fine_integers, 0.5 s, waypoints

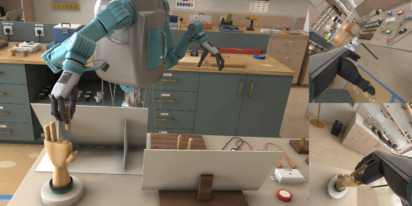R 124 -704 297, 0 1 -100, -5 -100 -1, 6, tips 15 34 124, 24 58 126, 6 53 124. L 370 176 278, 0 0 -100, -100 0 0, 96, tips 15 12 123, 21 -106 124, 4 -106 125. Base. Camera 645 -1321 686, -33 86 -39, 92 38 5
12394,-70388,29719,-31318,773,-14,631,1495,3396,12384,2415,5793,12577,557,5261,12395,37010,17619,27768,22207,-22213,4,9600,1514,1198,12309,2122,-10567,12424,411,-10620,12530,0,0,0

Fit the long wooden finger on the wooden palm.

9842,-72127,27873,-31434,913,33,0,1695,4393,12088,2215,4793,12177,554,5104,12333,36984,17627,27757,22213,-22214,-4,9600,1513,1198,12309,2122,-10567,12424,411,-10620,12529,-1,1,0
